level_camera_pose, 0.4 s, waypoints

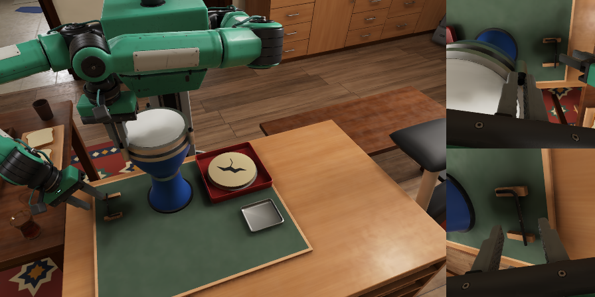R -399 683 538, 48 86 16, -82 51 -28, 43. L -254 457 530, 0 100 1, -100 0 -9, 8. Base. Camera 753, -3 68 74, 100 4 0
R400671384548586516418551472043 L437614382500600501400500491008 B500500500

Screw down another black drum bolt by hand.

L437614382500600501418500557023
